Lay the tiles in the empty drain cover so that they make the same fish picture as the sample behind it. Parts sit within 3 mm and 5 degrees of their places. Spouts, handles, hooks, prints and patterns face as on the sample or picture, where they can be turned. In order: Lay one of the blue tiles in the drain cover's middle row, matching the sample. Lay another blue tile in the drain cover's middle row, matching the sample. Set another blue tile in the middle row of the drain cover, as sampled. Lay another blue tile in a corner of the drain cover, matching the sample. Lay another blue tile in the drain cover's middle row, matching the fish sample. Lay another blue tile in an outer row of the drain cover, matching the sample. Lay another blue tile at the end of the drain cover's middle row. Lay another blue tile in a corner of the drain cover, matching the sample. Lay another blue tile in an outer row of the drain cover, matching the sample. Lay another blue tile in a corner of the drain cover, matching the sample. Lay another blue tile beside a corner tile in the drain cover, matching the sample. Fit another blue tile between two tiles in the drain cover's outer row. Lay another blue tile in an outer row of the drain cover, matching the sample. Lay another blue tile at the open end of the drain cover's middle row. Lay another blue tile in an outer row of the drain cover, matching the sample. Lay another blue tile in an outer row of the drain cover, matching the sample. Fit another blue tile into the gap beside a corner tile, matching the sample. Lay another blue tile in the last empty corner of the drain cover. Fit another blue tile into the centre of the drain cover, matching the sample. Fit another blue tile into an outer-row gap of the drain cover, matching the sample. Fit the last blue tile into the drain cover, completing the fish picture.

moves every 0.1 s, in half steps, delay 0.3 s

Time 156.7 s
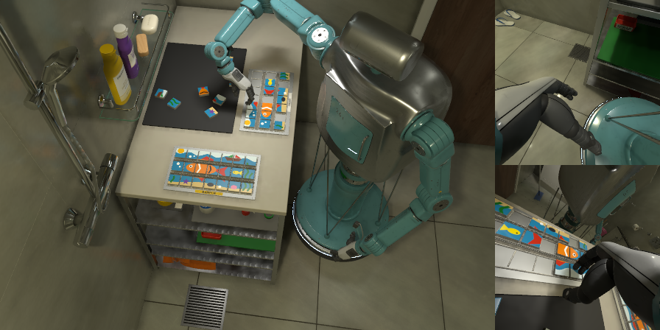C557 R492837546501600500579500439044t515517624i521576626m504576625e517764603 L596936434504575566569450552096t515512623i521394624m504394625e655835435

R470500502498540501500
R470500502500540500500
R470502502500540500500e508502507
R467500501500540500500e511504508
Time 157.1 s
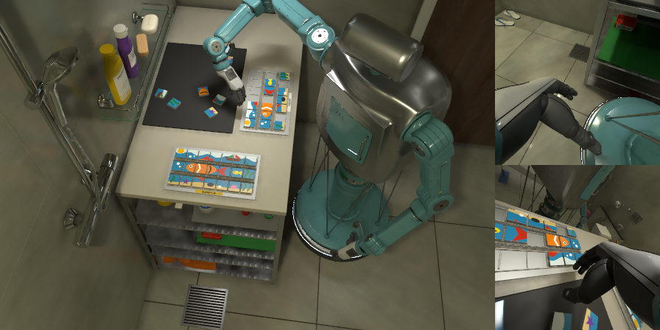C557 R485837547500600500559500419044t515517624i521576626m504576625e519763604 L596936434504575566569450553096t515512623i521394624m504394625e656835435

R468500502500540500500
R470500502501540502500
R470500502501540502500
R469500500500538500500
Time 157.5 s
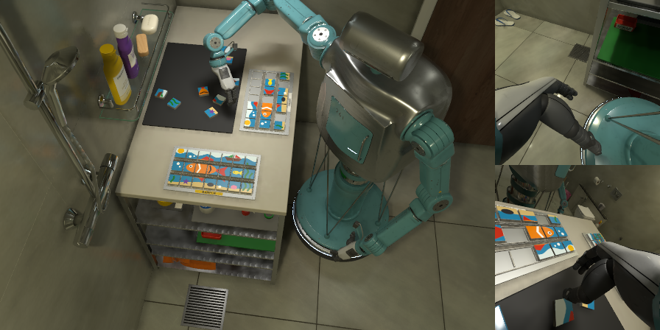C557 R478837547500600500533500406044t515517624i521576626m504576625e521763605 L596936434504575566569450552096t515512623i521394624m504394625e655835435

R470500502500540500500
R470500502500540500500
R470500502498540501500
R469500500499540503500
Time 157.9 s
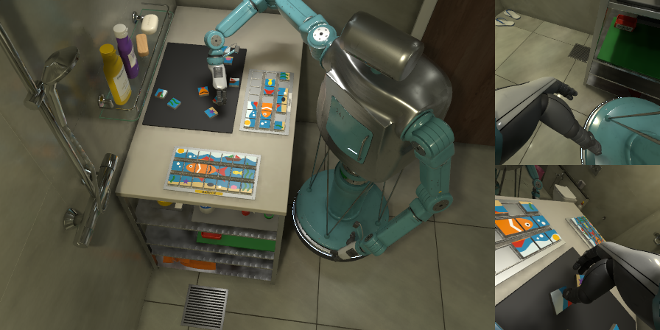C557 R472837547500600500504500400044t515517624i521576626m504576625e522762606 L596936434504575566569450552096t515512623i521394624m504394625e655835435

R470500502501540502500
R470500502500538500500
R470500502500538500500
R469500500500540500500
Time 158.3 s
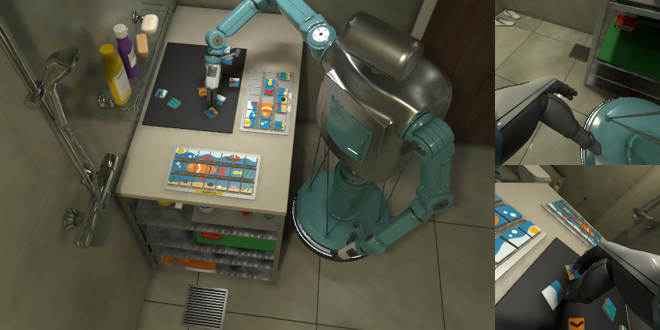C557 R465837547500600500475500403044t515517624i521576626m504576625e523761607 L596936434504575566569450552096t515512623i521394624m504394625e655835435

R469498500500540500500
R470500502500540500500
R470500502500540500500
R469500500500540500500
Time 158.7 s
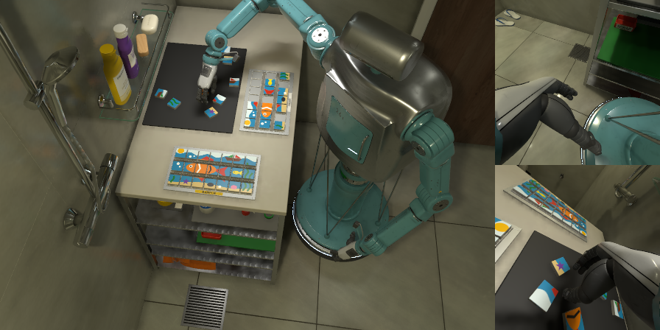C557 R459837548500600500448500414044t515517624i521576626m504576625e523761607 L596936434504575566569450552096t515512623i521394624m504394625e655835435

R470500502500542500500
R470500502501542502500
R470500502501540502500
R468500502500540500500
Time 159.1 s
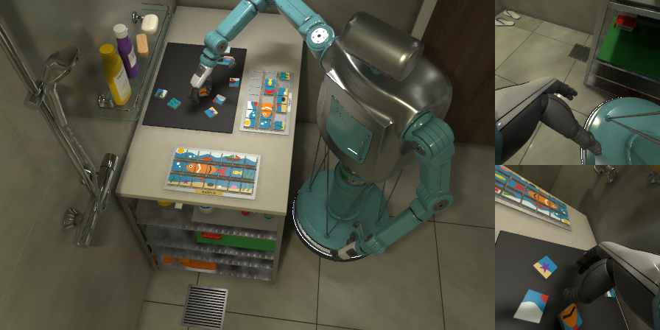C557 R452837548501600500426500432044t515517624i521576626m504576625e521761605 L596936434504575566569450552096t515512623i521394624m504394625e655835435

R468500502500542500500
R468500502500542500500
R469500500498540501500
R469500500500540500500
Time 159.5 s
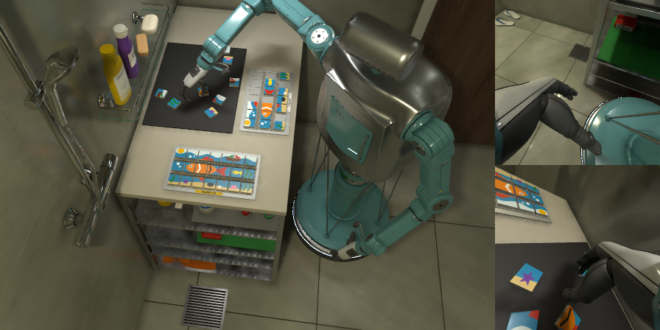C557 R446837548500600500410500457044t515517624i521576626m504576625e518762603 L596936434504575566569450552096t515512623i521394624m504394625e655835435

R470498502501540502500
R470500502501540502500
R470500502500540500500
R467500501500540500500
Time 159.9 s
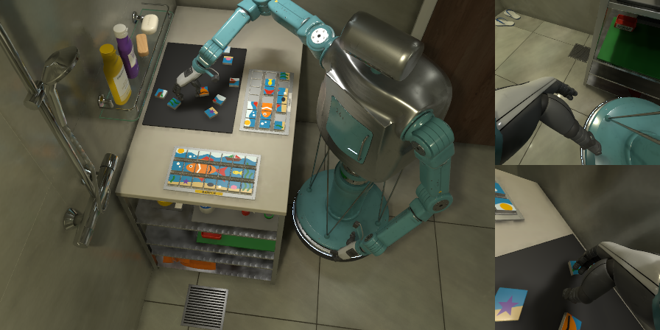C557 R439838548501600500401501485044t515517624i521576626m504576625e513765600 L596936434504575566569450552096t515512623i521394624m504394625e655835435

R467500501500540500500
R470502502500540500500
R470504502500540500500e468512462
R470510502501540502500
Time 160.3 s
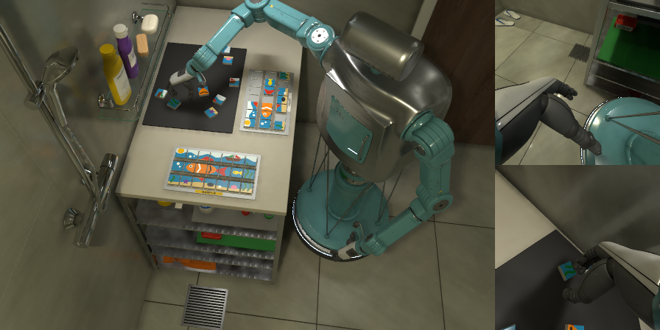C557 R432837549500600500401500515044t515517624i521576626m504576625e508769595 L596936434504575566569450552096t515512623i521394624m504394625e655835435

R474520502503536501500
R483532502502532499500
R491524500500520500500
hold
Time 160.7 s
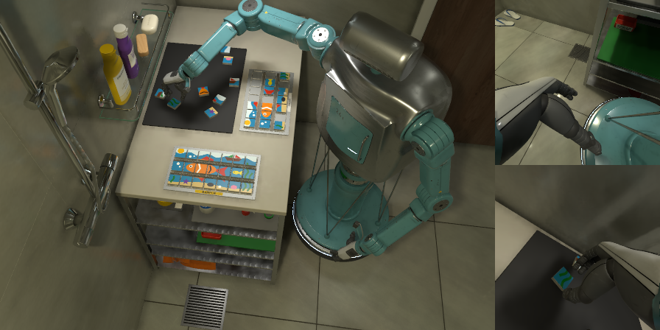C557 R426838549500600499410500543044t515517624i521576626m504576625e501772587 L596936434504575566569450552096t515512623i521394624m504394625e655835435

hold
hold
hold
R499512498t500498500i500502500m500502500
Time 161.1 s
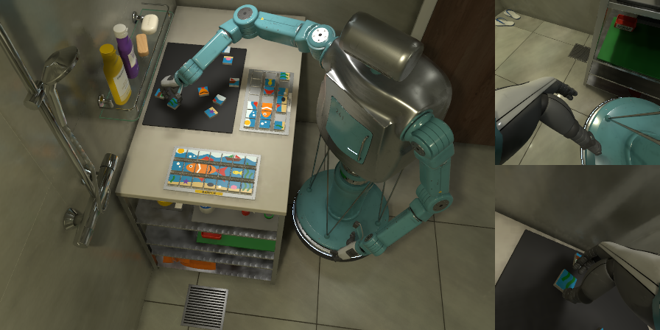C557 R423843549500600500417500556044t515517624i521576626m504576625e498775582 L596936434504575566569450552096t515512623i521394624m504394625e655835435

R499522498
R499526498i500502500m500502500
R498520501
R500512500
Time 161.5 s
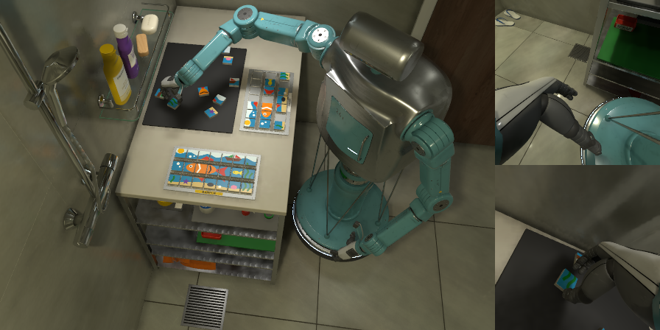C557 R423844549500600500417500556045t515517624i521577626m504577625e498776581 L596936434504575566569450552096t515512623i521394624m504394625e655835435

hold
hold
hold
hold
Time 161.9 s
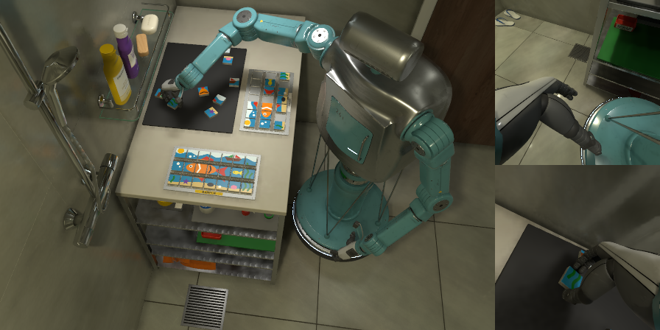C557 R423848549500600500417500556047t515516624i521578626m504578625e498777580 L596936434504575566569450552096t515512623i521394624m504394625e655835435

R500502500t500504500i500497500m500497500
Rt500506500i500494500m500495500
Rm500495500
R500496500t500505500i500494500m500495500
R500480500t500499500i500499500m500495500
R500464500500498500500t500502500i500498500m500499500
R508458503500486500500t501507499i500496499
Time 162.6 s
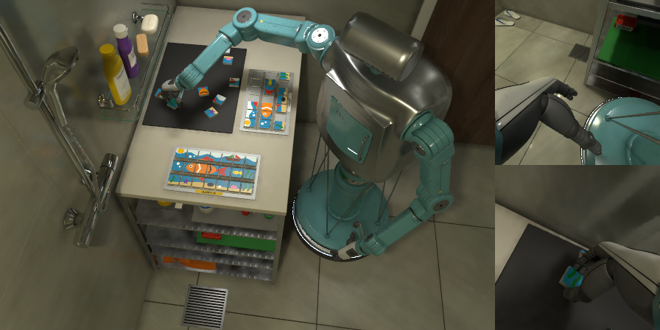C557 R423848549500600500417500556039t515520625i521573626m504574625e498777580 L596936434504575566569450552096t515512623i521394624m504394625e655835435

R520462508500472500500t501512498i500493499m500499499
R529472513500464500500t501512498
R536482514500462500500t501512498i499491499m500495499
R538492515500460500500i499491498
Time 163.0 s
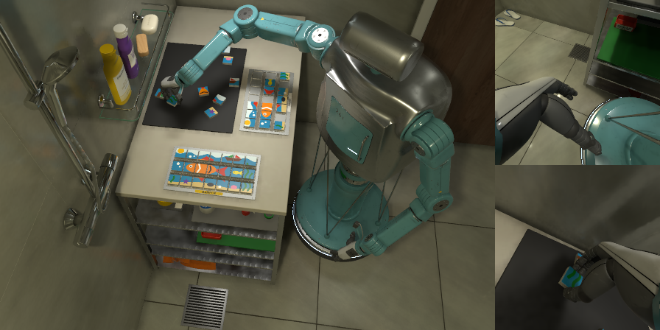C557 R424842549500600500415500553037t515520625i521572626m504572626e499775583 L596936434504575566569450552096t515512623i521394624m504394625e655835435

R539498516499460498500
R539500516499460498500m500496499
R538500515500460500500
R538500515500460500500
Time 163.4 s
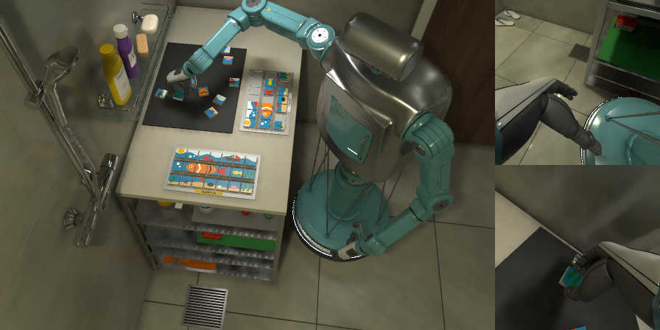C557 R431838552499600500404499528035t515521625i521571626m504572626e507770593 L596936434504575566569450552096t515512623i521394624m504394625e655835435

R538500515499462498500
R539500516499462498500
R539500516500460500500
R539500516500460500500
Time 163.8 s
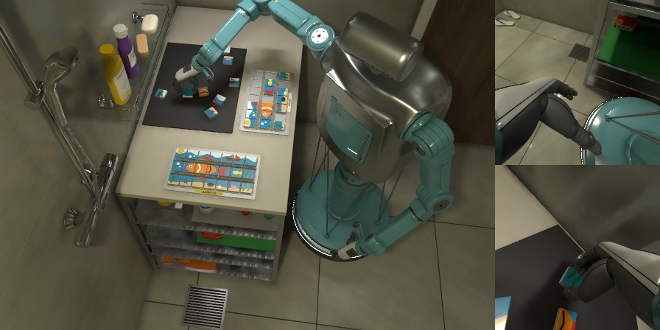C557 R439838555500600501400500498035t515521625i521571626m504572626e515765601 L596936434504575566569450552096t515512623i521394624m504394625e655835435

R540500514499460498500
R540500514499460498500e533484517
R538500515500460500500
R537500517500460500500
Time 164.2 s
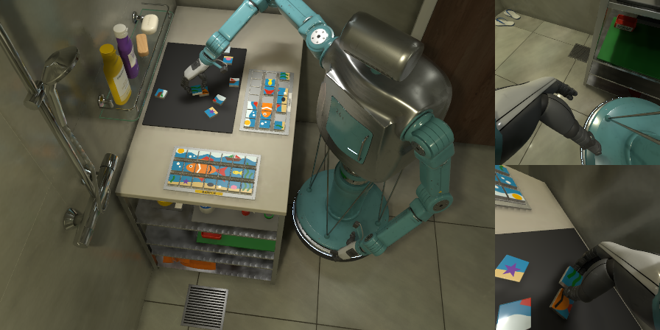C557 R447838558500600500405500470035t515521625i521571626m504572626e522759606 L596936434504575566569450552096t515512623i521394624m504394625e655835435

R539500516500460500500
R538500515500460500500
R538500515500460500500
R538500515500458500500
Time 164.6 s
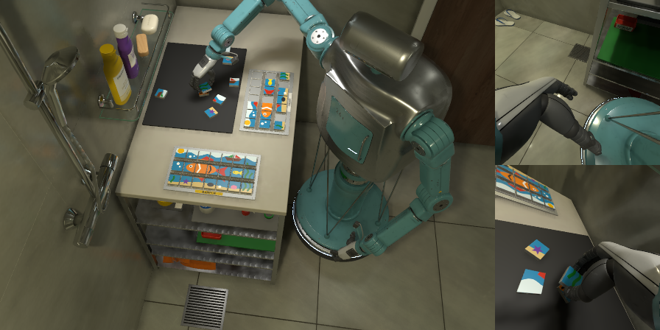C557 R455838562500600500417500444035t515521625i521571626m504572626e529756609 L596936434504575566569450552096t515512623i521394624m504394625e655835435

R540498514500458500500
R540500514499458498500
R538500515499460498500
R538500515500460500500t500512498
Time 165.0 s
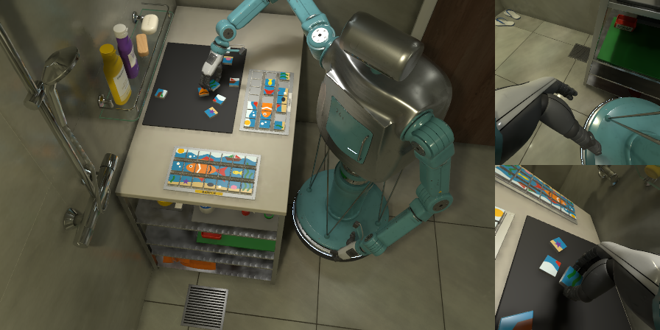C557 R463838565500600500436500423035t515521625i521571626m504572626e534756612 L596936434504575566569450552096t515512623i521394624m504394625e655835435

R539500516500460500500
R539500516502458499500
R538500515502460499500
R538500515500460500500
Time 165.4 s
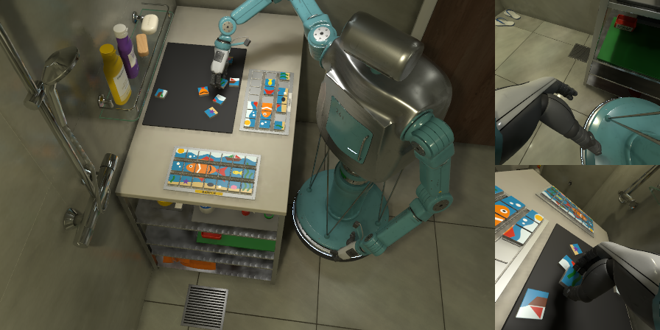C557 R472838568500600500462500408035t515521625i521571626m504572626e538759613 L596936434504575566569450552096t515512623i521394624m504394625e655835435

R539500516500460500500
R539500516500460500500
R538500515500460500500
R538500515502460499500
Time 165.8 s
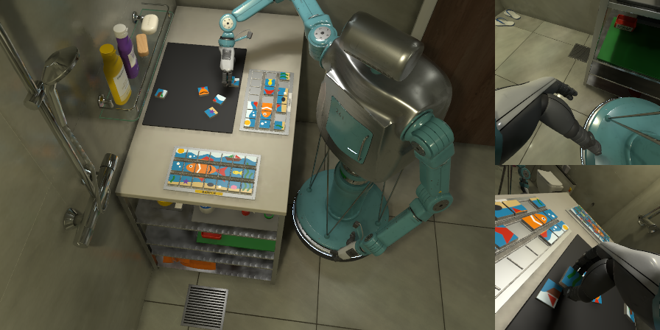C557 R480838571500600500490500400035t514521625i521571626m504572626e540760614 L596936434504575566569450552096t515512623i521394624m504394625e655835435

R538500515502460499500
R538500515499460498500
R538500515499460498500
R539500516502462499500
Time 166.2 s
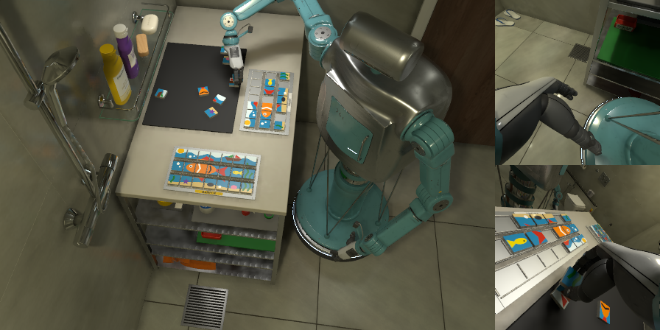C557 R488838574499600500520500402035t514521625i521571626m504572626e542760614 L596936434504575566569450552096t515512623i521394624m504394625e655835435

R538500515502462499500
R538500515500460500500
R538500515500460500500e508502503
R539500516500460500500
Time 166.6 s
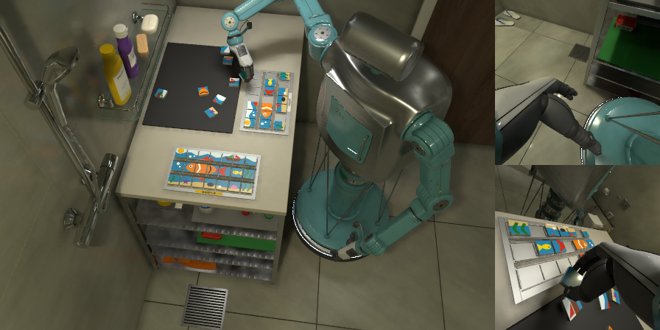C557 R496838578500600500547500412035t514521625i521571626m504572626e542759615 L596936434504575566569450552096t515512623i521394624m504394625e655835435

R538500515499460498500
R538500515501460497500
R538500515502460499500
R538500515500460500500
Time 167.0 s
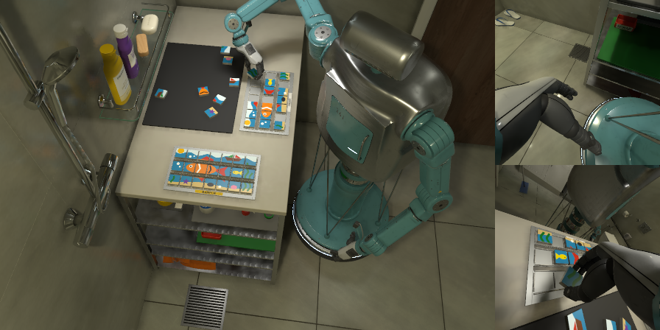C557 R505838581499600500570500429035t514521625i521571626m504572626e544759615 L596936434504575566569450553096t515512623i521394624m504394625e655835435

R538500515500460500500
R538502515500462500500
R538508515500462500500
R533522513499462498500
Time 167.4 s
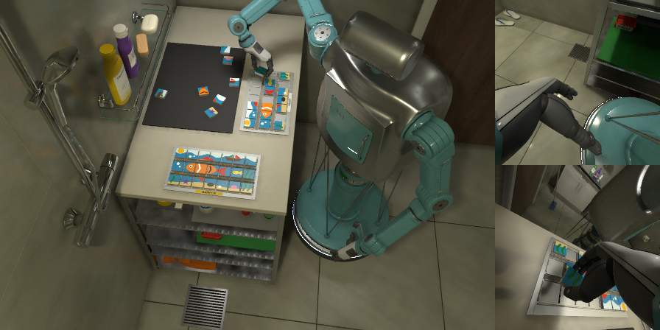C557 R513838584500600500588500453035t514521625i521571626m504572626e546757615 L596936434504575566569450552096t515512623i521394624m504394625e655835435

R524530508499468498500e493506499
R513522505500480500500
hold
R500500500
